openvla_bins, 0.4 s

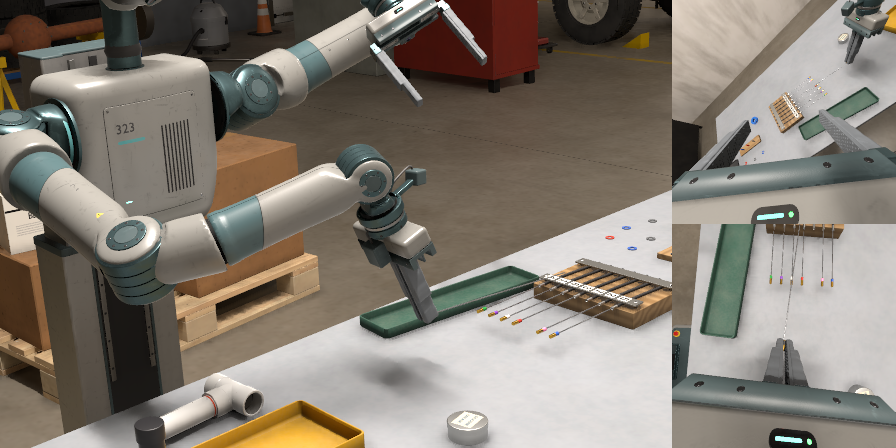R 137 133 1667, 38 79 48, 56 22 -80, 5. L 198 -258 1922, 56 76 -33, -83 55 -14, 128. Camera 747, -6 -95 -31

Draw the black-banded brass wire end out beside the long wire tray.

105 111 191 128 127 128 0 128 128 128 128 128 128 255
